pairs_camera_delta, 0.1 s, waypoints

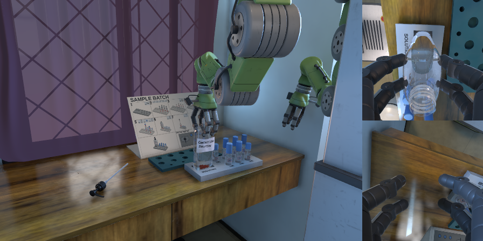R 490 16 1096, -17 92 36, -62 18 -77, 41, tips 19 -29 146, 18 29 147, -18 29 146, -18 -29 146. L 89 41 959, -3 97 25, -49 -23 84, 38, tips 18 27 146, 18 -27 146, -18 -28 146, -18 28 146. Base. Camera 1206, 1 -97 -25

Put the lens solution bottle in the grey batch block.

R: position x=+0 y=-1 z=-1 rotation rx=-0.1 ry=+0.3 rz=+0.3 grip=-1 thumb thumb_x=+0 thumb_y=+0 thumb_z=-1 index index_x=+0 index_y=-1 index_z=+0 middle middle_x=+0 middle_y=+0 middle_z=+0 ring ring_x=+0 ring_y=+0 ring_z=+0 | L: position x=+0 y=+6 z=+2 rotation rx=-0.3 ry=+0.4 rz=-0.6 grip=-14 thumb thumb_x=+0 thumb_y=-20 thumb_z=-8 index index_x=+0 index_y=+30 index_z=-12 middle middle_x=+0 middle_y=+32 middle_z=-13 ring ring_x=+0 ring_y=-31 ring_z=-12 | base forward=+0 left=+0 turn_left=+0.0
